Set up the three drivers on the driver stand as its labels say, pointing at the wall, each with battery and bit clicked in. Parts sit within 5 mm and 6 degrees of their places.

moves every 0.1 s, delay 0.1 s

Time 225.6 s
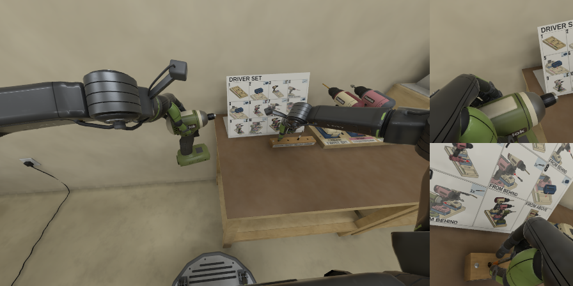C546 R575617380500600500541500591003t515534624i516560626m507544574r490540566l478539560e606541297 L477562338543588522529510405045t515486624i521425625m504427626r488429621l473417610e388530285

Rt500505500i501495500
Ri500495500
Rt500502499i500497499
Rt500505498i500494497m500500497r500501498l501501498
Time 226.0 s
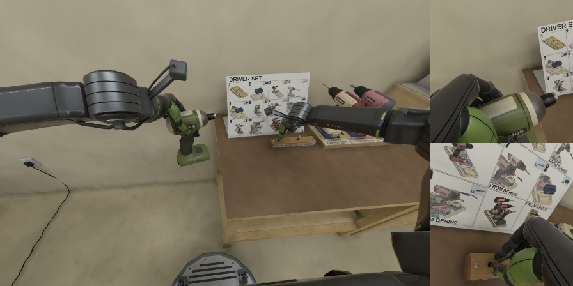C546 R575617380500600500541500591000t515538625i516555626m507544574r490540566l478539560e606540297 L477562338543588522529510405045t515486624i521425625m504427626r488429621l473417610e388530285

Ri501495497r500500497
Rt500509498i501492498m500500497l501500497
Rt501508498m500500497r500500497l500500498
Rm500500497r500500497l500500498
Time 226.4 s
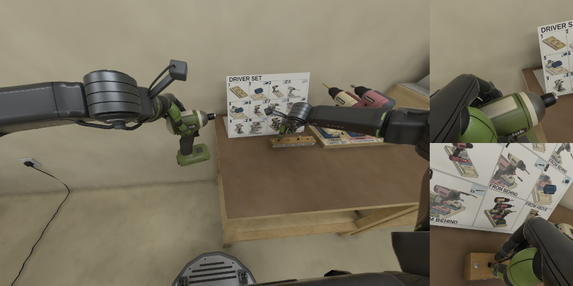C546 R575617380500600500541500591000t515538624i516555626m507544571r490540563l479540558e606541297 L476562338543588522529510405045t515486624i521425625m504427626r488429621l473417610e388530285

hold
Rm500500497r500501498l500501498
R499497499
R499494499
